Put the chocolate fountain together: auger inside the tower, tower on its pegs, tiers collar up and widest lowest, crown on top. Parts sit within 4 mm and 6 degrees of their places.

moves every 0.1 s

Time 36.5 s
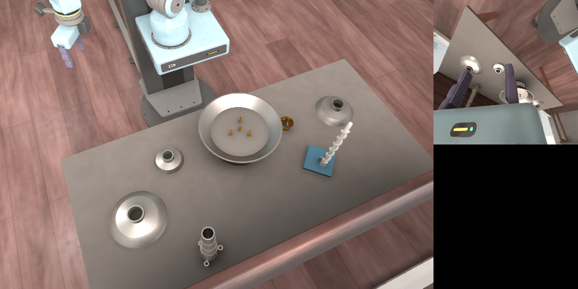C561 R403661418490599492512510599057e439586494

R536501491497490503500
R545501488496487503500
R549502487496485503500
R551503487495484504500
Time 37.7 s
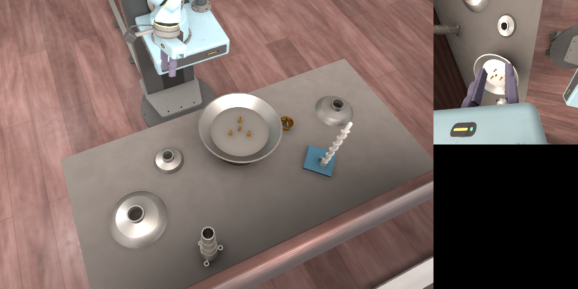C561 R467663402490592462440525576034e451585495

R545502488495483504500
R544501488495483504500
R544501489495483504500
R544502489495483504500
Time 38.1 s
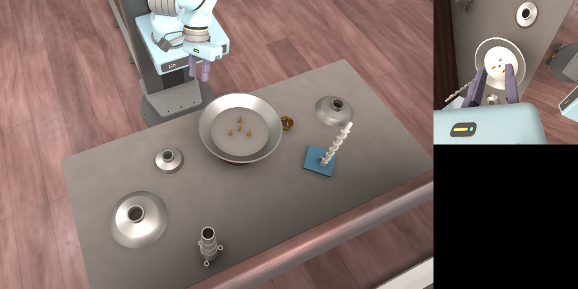C561 R487664397495588453421525556034e453586488

R543501489495483504500
R544501489496483503500
R545501489495482503500
R545502488495482504500
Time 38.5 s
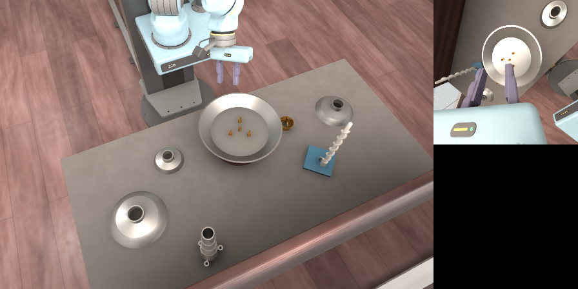C561 R507665393504585447408524531034e456589480

R546501489495483504500e509510475
R546502489495483504500
R546501488495483504500
R548501489495482504500
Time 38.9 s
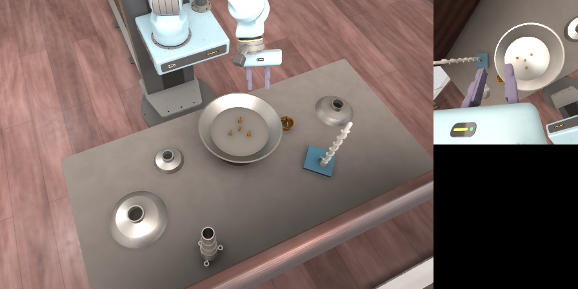C561 R528665388513581443402518505034e462594469

R548502489495482504500
R548502489495483504500
R551502488495482504500
R552502488495482503500
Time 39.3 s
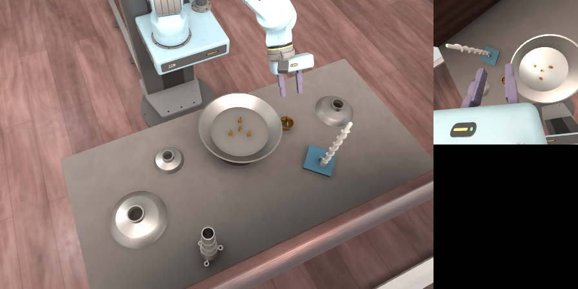C561 R550666383523578442403512477034e471601458

R552501488495483503500
R553501488495484504500
R554502488496483504500
R552505488496484503500
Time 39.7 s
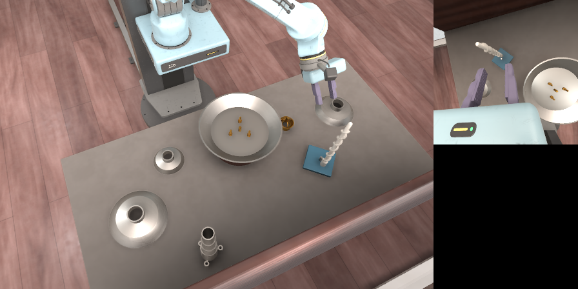C561 R573667379533576444412504453034e484613448

R548507487496487502500
R537513488497491502500
R523517489498494501500
R511513492
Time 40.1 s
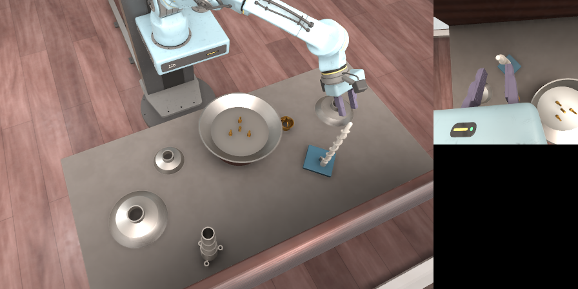C561 R587673374538575445418499442034e496626442

R504506496
R501502499
hold
hold
